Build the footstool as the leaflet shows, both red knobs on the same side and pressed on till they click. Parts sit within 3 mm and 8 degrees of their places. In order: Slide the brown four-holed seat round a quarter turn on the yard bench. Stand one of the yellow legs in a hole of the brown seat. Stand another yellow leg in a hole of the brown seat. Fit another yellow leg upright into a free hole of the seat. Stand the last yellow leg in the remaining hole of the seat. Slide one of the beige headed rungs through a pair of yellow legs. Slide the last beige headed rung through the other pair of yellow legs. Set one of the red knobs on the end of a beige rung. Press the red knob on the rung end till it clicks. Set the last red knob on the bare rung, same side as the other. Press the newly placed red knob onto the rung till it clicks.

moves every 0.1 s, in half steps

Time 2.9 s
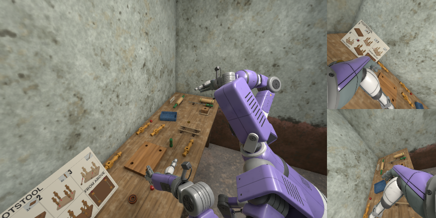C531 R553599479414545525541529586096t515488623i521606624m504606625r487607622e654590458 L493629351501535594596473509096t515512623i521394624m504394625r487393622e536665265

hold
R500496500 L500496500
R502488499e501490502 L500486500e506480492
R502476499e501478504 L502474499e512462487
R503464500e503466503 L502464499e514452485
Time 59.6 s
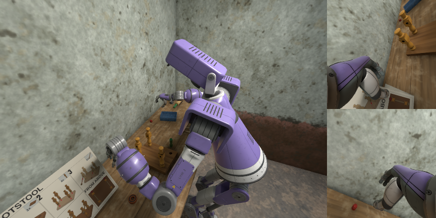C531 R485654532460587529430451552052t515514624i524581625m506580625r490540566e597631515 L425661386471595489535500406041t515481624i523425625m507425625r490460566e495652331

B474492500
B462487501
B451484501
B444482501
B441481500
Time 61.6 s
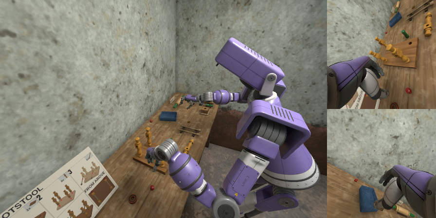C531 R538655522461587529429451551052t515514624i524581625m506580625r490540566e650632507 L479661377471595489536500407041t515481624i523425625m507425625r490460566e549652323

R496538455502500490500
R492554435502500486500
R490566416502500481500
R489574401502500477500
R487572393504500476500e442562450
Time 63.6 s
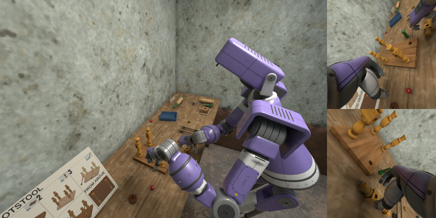C531 R531692440521591537413500549052t515514624i524581625m506580625r490540566e602664455 L479661377471595489536500407041t515481624i523425625m507425625r490460566e549652323

hold
hold
R502508504
R504518507
R508532512
R509540513
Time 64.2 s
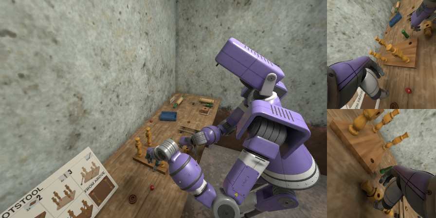C531 R533697441521591537413500549052t515514624i524581625m506580625r490540566e603664456 L478661377471595489536500407041t515481624i523425625m507425625r490460566e549652323

R510542515
R507534514t500503500i500497500m500497500
R504522509t500505500i500495500m500495500
R503512505t500505500i500495500
R501506502t500505500i500495500m500495500
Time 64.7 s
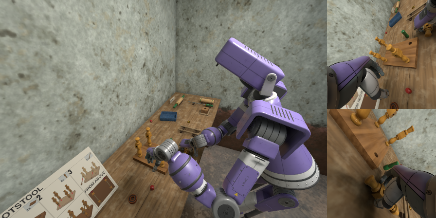C531 R534704444521591537413500549042t515518625i524576625m506576625r490540566e607666457 L479661377471595489536500407041t515481624i523425625m507425625r490460566e549652323

Rt500504500i500495500m500495500
Rt500504500i500495500m500495500
Rt500504500i500496500m500495500
Rt500504500i500496500m500495500
Rt500505500i500496500m500495500
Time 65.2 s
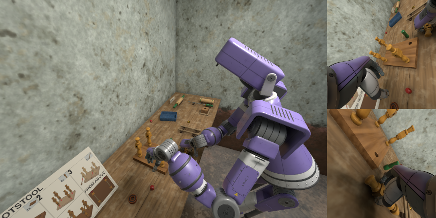C531 R534704444521591537413500549030t515524625i524569625m506568625r490540566e607666457 L479661377471595489536500407041t515481624i523425625m507425625r490460566e549652323

Rt500500499i500495500m500501500
Rt500505499i500499500m500498499
Rt501514497i499496499m500494498r500500498
Rt502522495i498492498m499491497r500500497
Rt502522494i498490497m499490497r500500497
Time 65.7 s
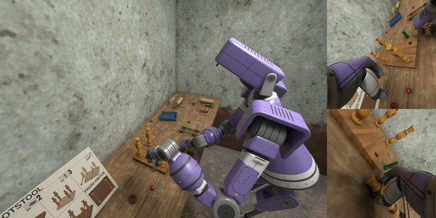C531 R534704444521591537413500549027t515526624i523568626m506568625r490540563e607666457 L479661377471595489536500407041t515481624i523425625m507425625r490460566e549652323

R500496500t502522493i499489496m499489496r500500497
R500488500r500500497
R500474500i499489497m500489496r500500497e491494509
R500460500r500501497
R500444500498500501500
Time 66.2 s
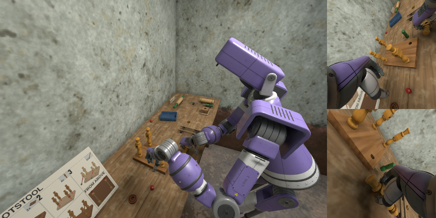C531 R534698444521591536413500549027t515526624i524568625m506568625r490541559e606665458 L478661377471595489536500407041t515481624i523425625m507425625r490460566e549652323

R496434500495500503500t501521494r500501498
R488434499486500507500
R483442497476500514500r500501498
R477452498465500519500
R472462498456500524500e518504514
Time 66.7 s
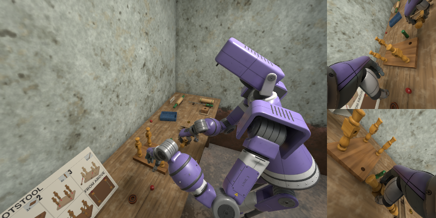C531 R529683443509598516413500549027t515526624i524568625m506567625r490542556e605664460 L478661377471595489535500407041t515481624i523425625m507425625r490460566e549652323

R470470497452500526500e522506514
R468472498452500528500e525502523
R466474499450500529500e527498531
R468474498449500527500e529500523
R468476498451500527500e530506507
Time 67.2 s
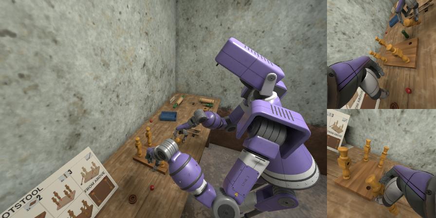C531 R520676440485595472413501548027t515526624i524568625m506567625r490542556e611664465 L478661377471595489535500407041t515481624i523425625m507425625r490460566e549652323

R467476496452500528500
R467476496452500528500
R467478496447500528500
R467478496449500527500
R467480496452502528500
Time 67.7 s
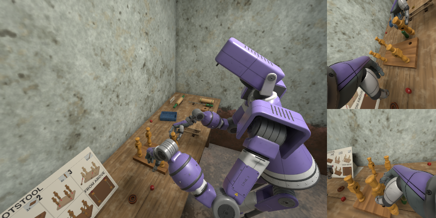C531 R510668438464567434412500548027t515526624i524568625m506567625r490542556e618666464 L479661377471595489536500407041t515481624i523425625m507425625r490460566e549652323

R471488494457502526500
R476498496463502520500
R483508497473500513500
R488512499485500510500
R495514498494500505500
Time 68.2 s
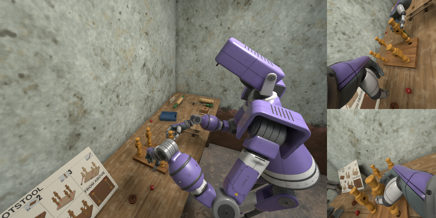C531 R505668437456543421413500548027t515526624i524568625m506567625r490542556e620668462 L478661377471595489536500407041t515481624i523425625m507425625r490460566e549652323

R500512500
R500508500
hold
hold
hold
R500500500502502499500e500500504
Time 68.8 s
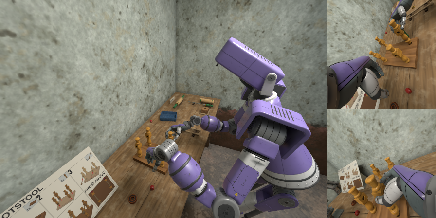C531 R505670436456542421413500549027t515526624i524568625m506567625r490542556e620668461 L478661377471595489536500407041t515481624i523425625m507425625r490460566e549652323

R500502500e502498508
R499508498502502499500e502500504
R497512499502502499500e501500497
R499516498502502499500e503502496
R500516500
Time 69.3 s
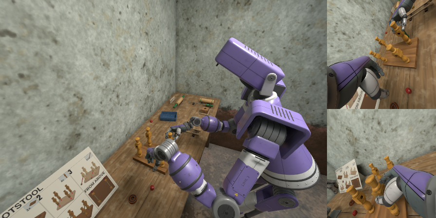C531 R504672436455544422413500550027t515526624i524568625m506567625r490542556e621668462 L478661377471595489536500407041t515481624i523425625m507425625r490460566e549652323

R500522500
R500522500
R500518500
R500514500
R500508500
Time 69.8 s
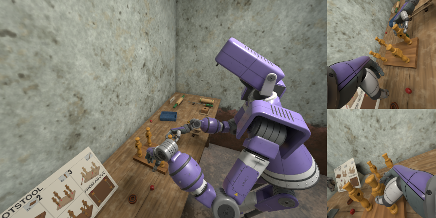C531 R504676436455544422414499550027t515526624i524568625m506567625r490542556e621668462 L479661377471595489536500407041t515481624i523425625m507425625r490460566e549652323

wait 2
R502506499t500511498i499494499m500494498
R502508499t499500500i499500500m500499500
Rt500499500i500501500m500501500
Rt500499500i500502500m500502500
Rt500499500i500502500m500502500
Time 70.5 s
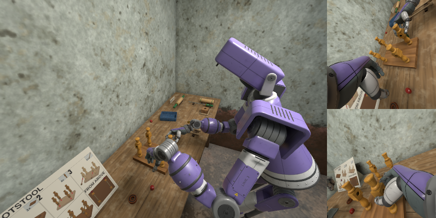C531 R505678436455544423414499550031t516523625i524570625m507569625r490542556e622668462 L478661377471595489536500407041t515481624i523425625m507425625r490460566e549652323

R500500500t500498500i500503500m500503500
R502498504t500492500i500508500m500508500r500499504
R504496507t500491500i500508500m500509500r500498506
R509490518i500506500r500498506
R516486528r500499505
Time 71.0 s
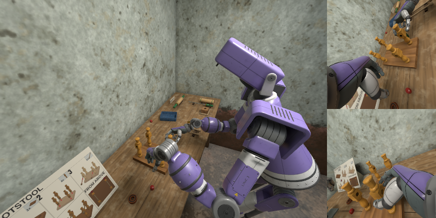C531 R506676439455544423414500550049t515514625i524579625m507579625r490540562e623668463 L478661377471595489536500407041t515481624i523425625m507425625r490460566e549652323

R528484538500504496500r500500504
R539484543502508490500t500505500i500497500m499497500r500500503
R552492546502514481500i500499500m499498500
R561502548502520472500t500511499i500496500m500496499r500500499
R571512550501530466500t500501500i500499500m500499500r500500501
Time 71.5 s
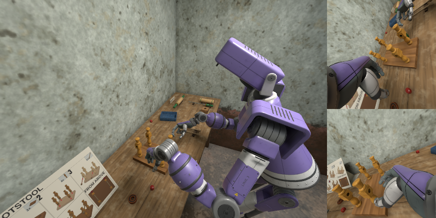C531 R519675451453553429422512561039t516522624i524576625m506576625r490540565e632667466 L478661377471595489535500407041t515481624i523425625m507425625r490460566e549652323

R579520552504540462500t500507498i500495499m500495499r500500499
R583526555505546464500t499497500i500499500m500498500r500500501
R586528558506550466500
R590530560507554470500m500501501
R588530561512556474500t500498500
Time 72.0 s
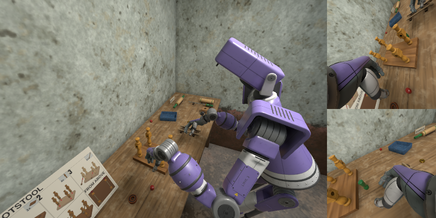C531 R541682467445570455461527588040t515520624i524575625m506574625r490540566e646669456 L478661377471595489535500407041t515481624i523425625m507425625r490460566e549652323

R588532561515558481500e553498445
R587532559516558488500e559490462
R586530558516558492500e560486464
R581528556519556497500e556482468
R582530553523554502500e556480474
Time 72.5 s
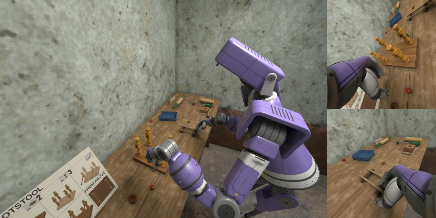C531 R563690484438578496512514598041t515519624i524575625m506574626r490540566e661666445 L478661377471595489536500407041t515481624i523425625m507425625r490460566e549652323

R578528549523550506500e549480473
R568524542521544507500e536484473
R553518534519536506500e525486488
R538514523513526505500e515490495
R522508514509516505500
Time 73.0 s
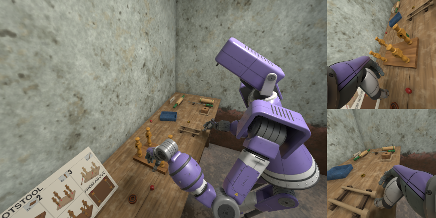C531 R577694494437572529542500591041t515519624i524575625m506574626r490540566e670662441 L478661377471595489536500407041t515481624i523425625m507425625r490460566e549652323

R512506505
hold
hold
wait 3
R497500499
hold
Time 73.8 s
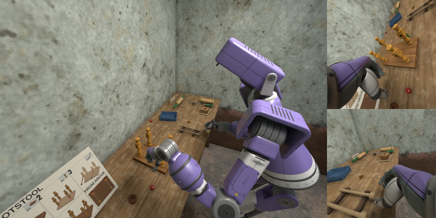C531 R578695495437572531544500590041t515519624i524575625m506574626r490540566e670662440 L479661377471595489536500407041t515481624i523425625m507425625r490460566e549652323

R498500501
hold
hold
R495506503
R487514506
R477524512
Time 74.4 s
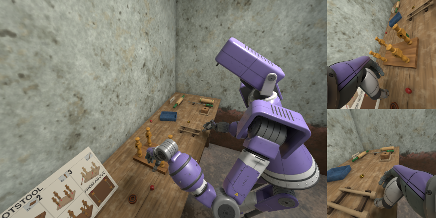C531 R576697496438572531544500590041t515519624i524575625m506574626r490540566e669663440 L479661377471595489536500407041t515481624i523425625m507425625r490460566e549652323

R471530514
R471530514
R477526512t500503500i500497500m500497500
R486518507t500505500i500495500m500495500
R493510504i500495500m500494500
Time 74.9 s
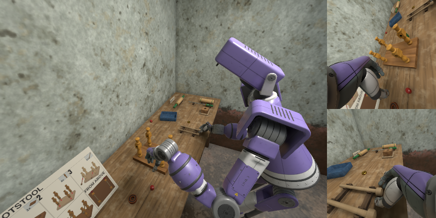C531 R570703499438572531544500590033t515523624i524571625m506571626r490540566e662666442 L478661377471595489536500407041t515481624i523425625m507425625r490460566e549652323

R496504502t500504500i500495500m500494500
Rt500503500i500495500m500494500
Rt500503500i500495500m500494500
Rt500503500i500495500m500494500
Rt500504500i500495500m500494500
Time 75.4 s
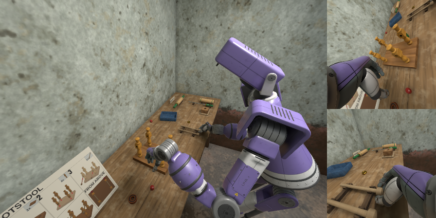C531 R570703499438572531544500590021t515527624i524564626m506562626r490540566e662666442 L479661377471595489536500407041t515481624i523425625m507425625r490460566e549652323

Rt500504500i500499500m500499499
Rt500501500i500498500m500498499
Rt501509498i499494498m500494497r500500498
Rt502517495i498490497m500490496r500500497
Rt502522493i498488496m499488495r500500497
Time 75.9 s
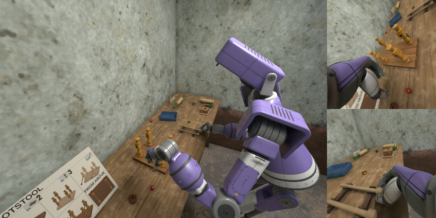C531 R570703499438572531544500590017t515529624i523563626m507560625r490540564e662666442 L479661377471595489536500407041t515481624i523425625m507425625r490460566e549652323

Rr500500497
R500494500t502522493i498487496m499488495r500500497e502500508
R500488500r500500497
R500474500r500500497
R499460498
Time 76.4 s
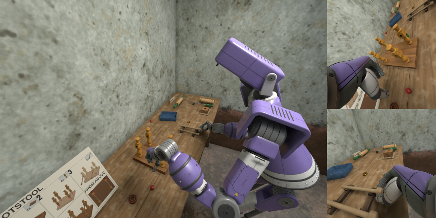C531 R570700499437572531544500590016t515529624i523562626m506560625r490540559e662666443 L479661377471595489536500407041t515481624i523425625m507425625r490460566e549652323

R494444501500496500500r500501497
R486436503500492500500e495502521
R466440503501482502500e488502539
R444452503501470502500t502522492r500501499e483502555
R419466504504456503500e479496575
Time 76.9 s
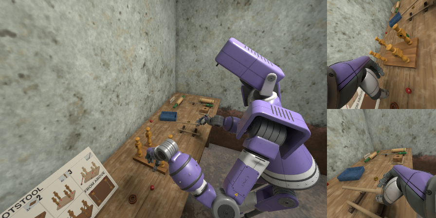C531 R561685499433571520528500596016t515529624i523562626m506560625r490542556e660666450 L479661377471595489536500407041t515481624i523425625m507425625r490460566e549652323

R408480503504446504500e480488590
R406484499504438504500r500501499
R411486495503432505500
R421486490503432505500
R436486487503434505500e487442614
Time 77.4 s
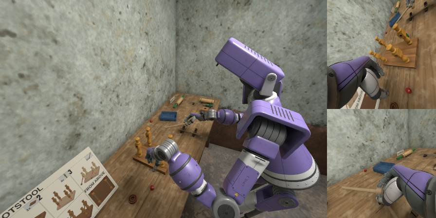C531 R538681496429568483472496596016t515529624i523562626m506560625r490543555e654660475 L479661377471595489536500407041t515481624i523425625m507425625r490460566e549652323

R449488483503436505500e488430611
R461488479503436505500e483420606
R473488477503440505500e480418595
R484490477502448504500e476416583
R491490478502454504500e475418571
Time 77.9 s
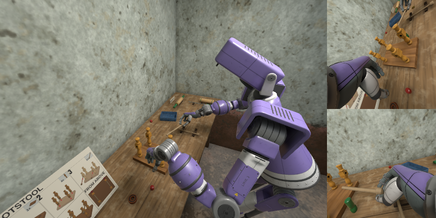C531 R530678488445567451428492569016t515529624i523562626m506560625r490543555e649641501 L479661377471595489536500407041t515481624i523425625m507425625r490460566e549652323

R499490480502460504500e475424557
R503494483501468502500
R503496483501476502500
R500496482501482502500
R498498483500488500500
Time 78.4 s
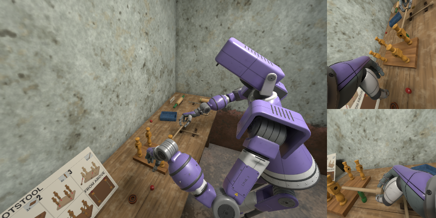C531 R531677483456567440414489550016t515529624i523562626m506560625r490543555e643627511 L479661377471595489536500407041t515481624i523425625m507425625r490460566e549652323

R496498487500494500500
R496500488
hold
R499500498
hold
hold
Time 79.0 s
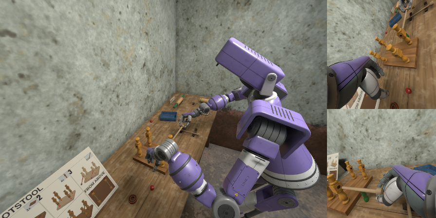C531 R530677482457567439413489549016t515529624i523562626m506560625r490543555e642626511 L478661377471595489536500407041t515481624i523425625m507425625r490460566e549652323

R497500495496496502500
R496498491495494503500
R495498489495494503500
R496500491495494503500
R497498495
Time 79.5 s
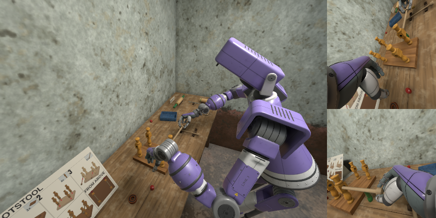C531 R529676479459563434411489545016t515529624i523562626m506560625r490543555e638622513 L479661377471595489536500407041t515481624i523425625m507425625r490460566e549652323

Rt501522493
hold
R500500500
hold
hold
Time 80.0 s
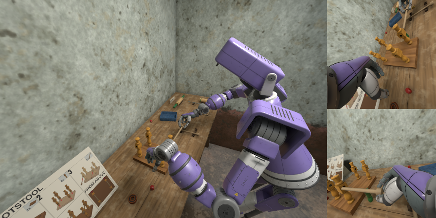C531 R529676479459563434411489545016t514529624i523561625m506559625r490543555e638622514 L478661377471595489536500407041t515481624i523425625m507425625r490460566e549652323

R499500498500502500500
R499500498502504499500
R500502496504504498500
R498500496504506498500
R496500496
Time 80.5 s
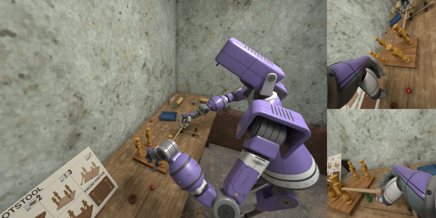C531 R528676478457565437413489548016t514529624i523561625m506559625r490543555e641628511 L479661377471595489536500407041t515481624i523425625m507425625r490460566e549652323

R494500492
R492500488
R493500486
R494500487m500490496
R495500489
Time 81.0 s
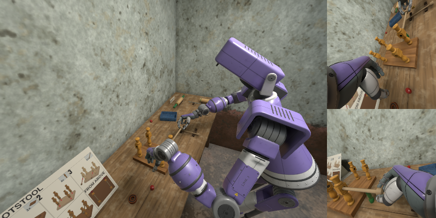C531 R527676476457565437413489548016t514529624i523561625m506560626r490543555e640631509 L479661377471595489536500407041t515481624i523425625m507425625r490460566e549652323

R496500493
R498500496
hold
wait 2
R500498496500502500500
R495498485
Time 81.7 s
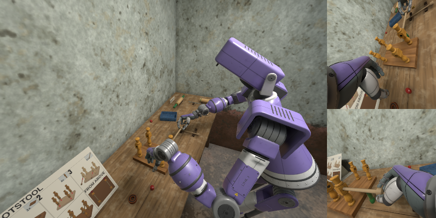C531 R526676475457565437413489549016t514529624i523561625m506560626r490543555e640633508 L478661377471595489536500407041t515481624i523425625m507425625r490460566e549652323

R489498472t503522492
R481500462
R477500458
R476500456
R476500456
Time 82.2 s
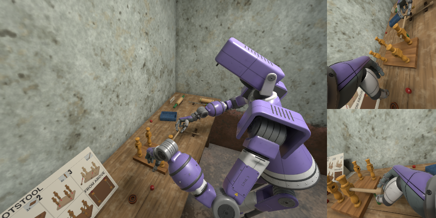C531 R522676465456565438414489549016t514529624i523562626m506560626r490543555e636642502 L478661377471595489536500407041t515481624i523425625m507425625r490460566e549652323

R476500456
R476498456
R477498458
R479500461
R482502469
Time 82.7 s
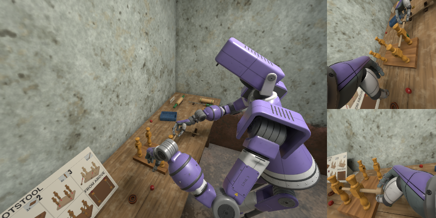C531 R515676454456565438414489549016t514529624i523562626m506560626r490543555e629650495 L478661377471595489536500407041t515481624i523425625m507425625r490460566e549652323

R487500478
R491500482
R492500484
R489500478
R485498474
